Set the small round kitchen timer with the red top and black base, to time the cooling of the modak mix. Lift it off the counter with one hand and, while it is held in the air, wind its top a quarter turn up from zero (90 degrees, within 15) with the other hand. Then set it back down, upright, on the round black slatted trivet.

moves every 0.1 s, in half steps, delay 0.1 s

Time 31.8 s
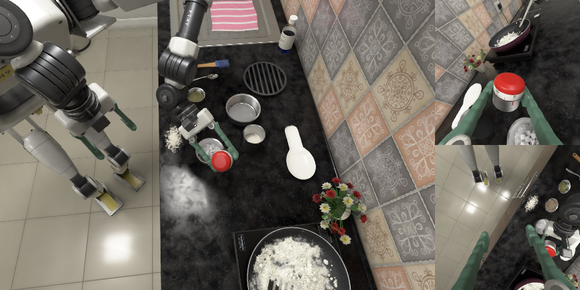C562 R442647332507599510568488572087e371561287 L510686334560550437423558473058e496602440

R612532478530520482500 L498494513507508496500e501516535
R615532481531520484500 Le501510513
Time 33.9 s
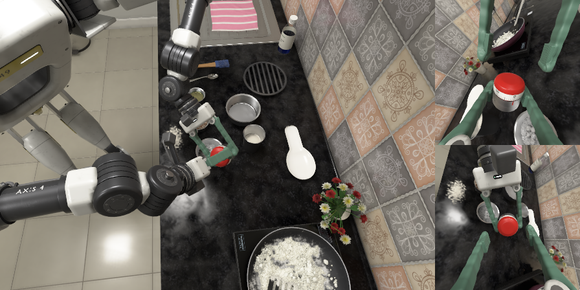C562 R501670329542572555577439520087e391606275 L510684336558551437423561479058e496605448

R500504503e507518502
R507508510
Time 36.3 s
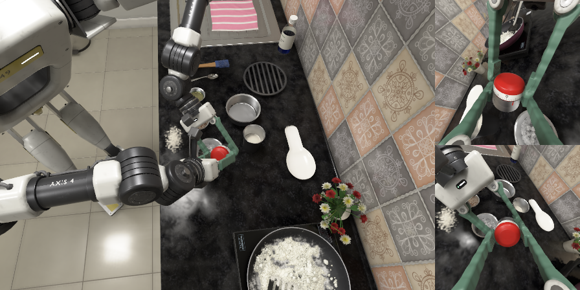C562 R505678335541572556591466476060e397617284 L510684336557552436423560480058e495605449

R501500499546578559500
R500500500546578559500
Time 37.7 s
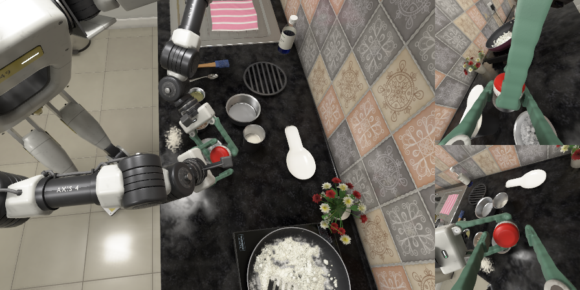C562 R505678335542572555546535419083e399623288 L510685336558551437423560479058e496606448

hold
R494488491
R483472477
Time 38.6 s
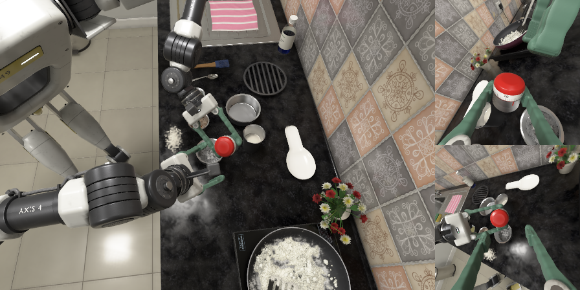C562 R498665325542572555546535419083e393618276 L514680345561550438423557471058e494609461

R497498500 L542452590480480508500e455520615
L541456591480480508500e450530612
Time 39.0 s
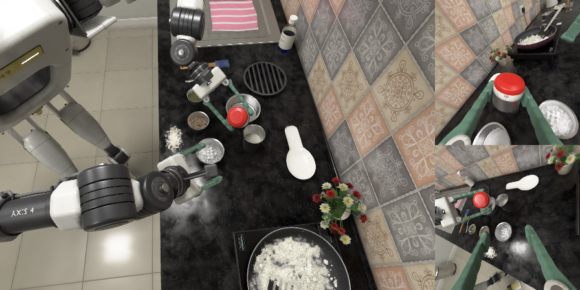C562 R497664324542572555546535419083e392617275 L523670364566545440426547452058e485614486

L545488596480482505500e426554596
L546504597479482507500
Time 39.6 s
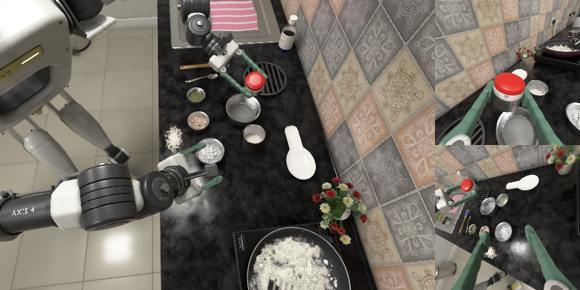C562 R497664324542572555546535419083e392617275 L537670395576537446435528429058e462629514

L544520597477484505500e434530538
L545524598477484505500
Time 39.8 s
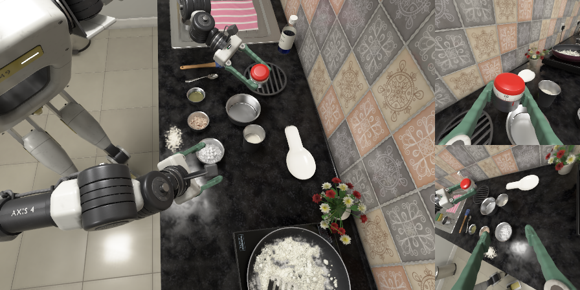C562 R497664324542572555546535419083e392617275 L542672405578533448440521423058e454632519

L544524594477484502500
L539530590479486504500e460512519
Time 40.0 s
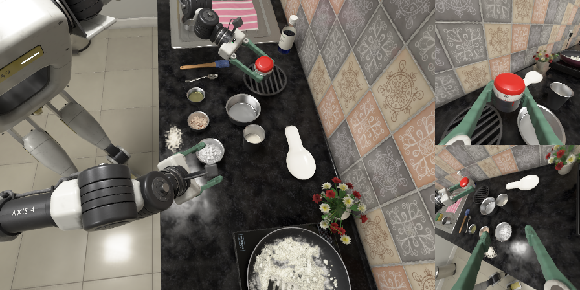C562 R497664324542572555546535419083e392617275 L547675416581531449444513418058e448635522

L533540574483488503500e479506510
L526554556490492501500e507484499
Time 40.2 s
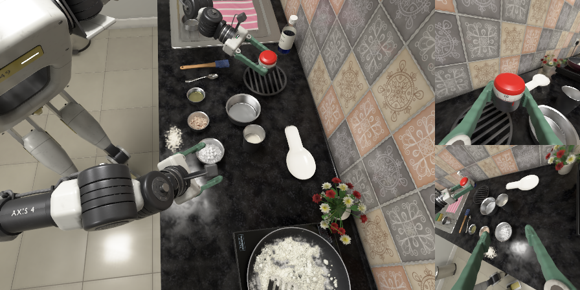C562 R497664324542572555546535419083e392617275 L552678426583528451448505415058e443636524

L519570537494494500500e538466485
L512582524e557466473
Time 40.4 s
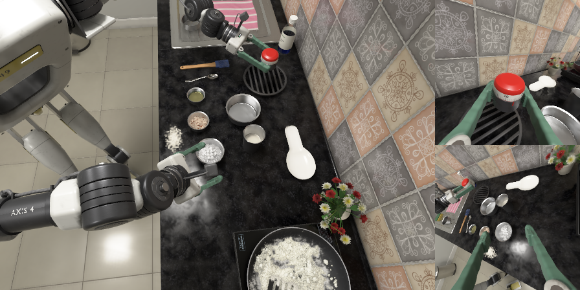C562 R497663324542572555546535419083e392617275 L554683432584526453451501413058e444635524

L507578516e564476466
L505568511e561484463
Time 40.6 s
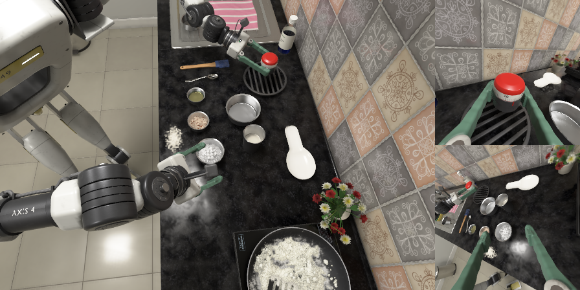C562 R497664324542572555546535419083e392617275 L556692435584526453451500413058e449631522

L503556509e547496468
L501538504e534498478
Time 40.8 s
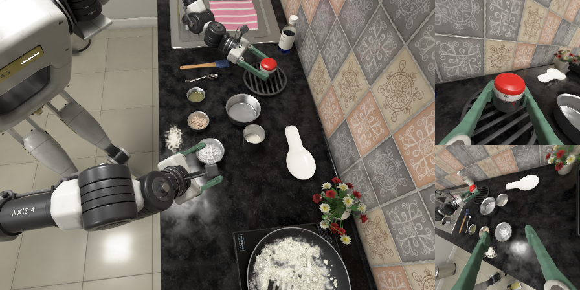C562 R497664324542572555546535419083e392617275 L556700437585526453451500413058e456629518

L501524501
L499514499
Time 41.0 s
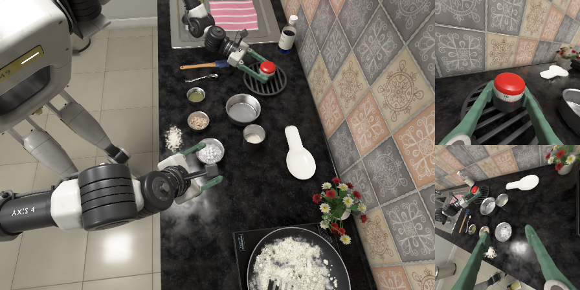C562 R497664324542572555546535419083e392617275 L557704437585526453452500412058e460629515

L500504500
hold
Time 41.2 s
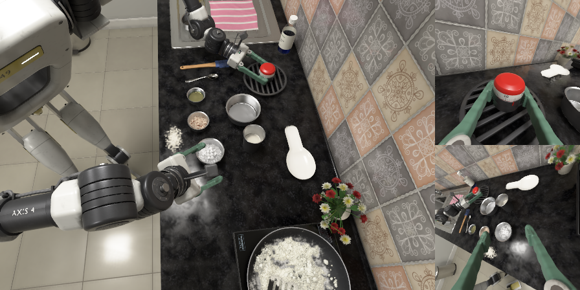C562 R497664324542572555546535419083e392617275 L557706437585525453452500412058e461630514

hold
L500504500500500500532
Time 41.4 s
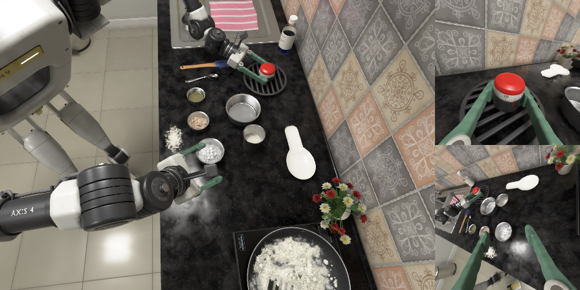C562 R497664324542572555546535419083e392617275 L557706437585526453452500412058e461630514

hold
L500504500
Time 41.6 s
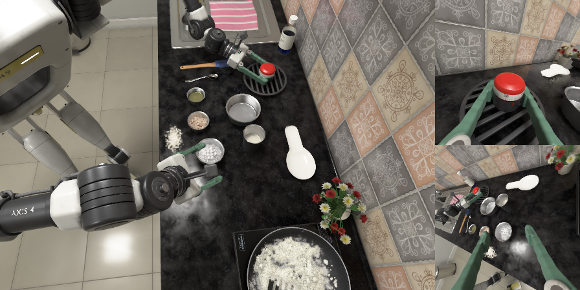C562 R497664324542572555546535419083e392617275 L557706437585526453452500412063e461630514

hold
hold
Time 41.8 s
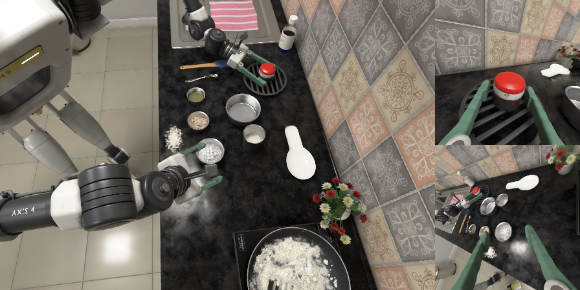C562 R497664324542572555546535419083e392617275 L557706437585526453452500412089e462630513

hold
hold
L494496503
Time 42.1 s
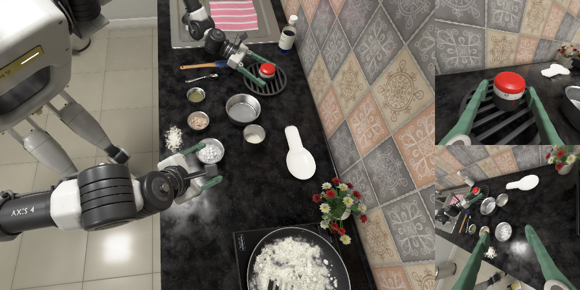C562 R497664324542572555546535419083e392617275 L557706437585526453452500412090e462630513

L486488508
L471472516e466482528
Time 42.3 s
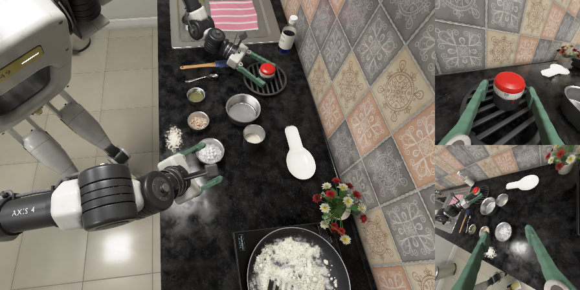C562 R497664324542572555546535419083e392617275 L556706438585526453452500412090e461630514

L457456522e444470540
L449442527
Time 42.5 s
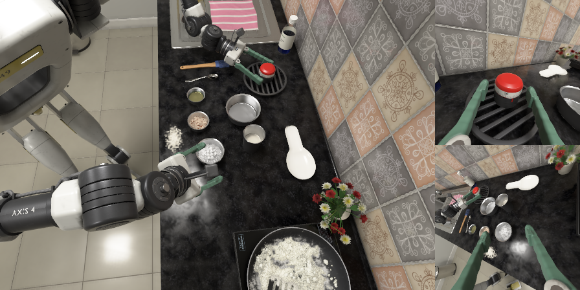C562 R497664324542572555546535419083e392617275 L553702440585526454452500412090e458628516

L443432530500502500500
L449434527
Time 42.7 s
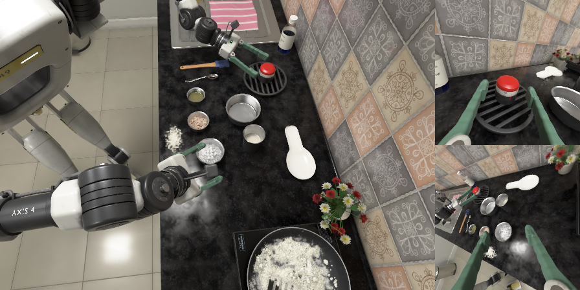C562 R497664324542572555546535419083e392617275 L547696443585526454452500412090e450625521

L460450522
L477470514
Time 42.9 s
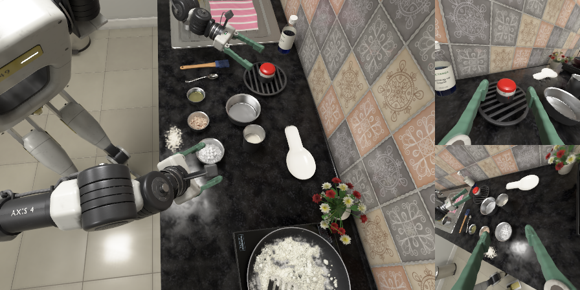C562 R497664324542572555546535419083e392617275 L541689446585526453452500412090e441621526

L491488506
hold
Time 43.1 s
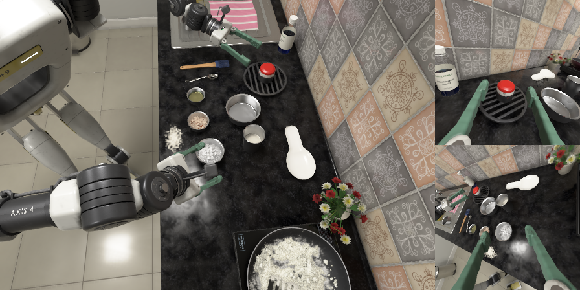C562 R497664324542572555546535419083e392617275 L539686447585526453452500413090e436618528

hold
hold
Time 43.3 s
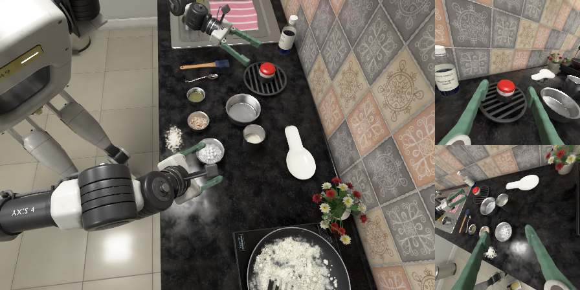C562 R497664324542572555546535419083e392617275 L539686447584526453451500413090e436618528

hold
hold
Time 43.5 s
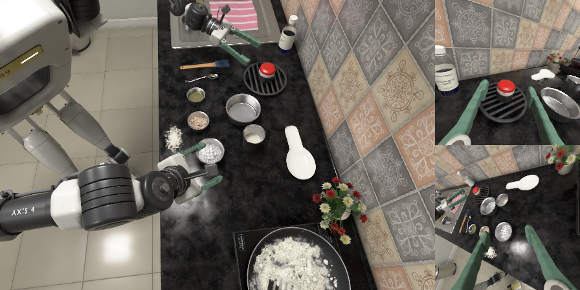C562 R497664324542572555546535419083e392617275 L539686447584526453451500413090e436618528

hold
hold
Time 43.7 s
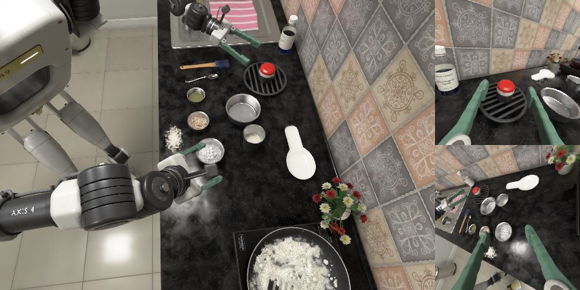C562 R497664324542572555546535419083e392617275 L539686447584526453451500413090e436618528

hold
hold
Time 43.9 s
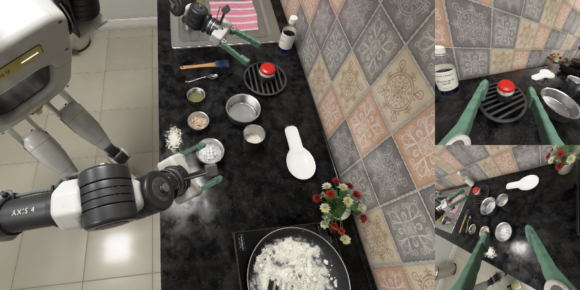C562 R497664324542572555546535419083e392617275 L539686447584526453451500413090e436618528

hold
hold
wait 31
done
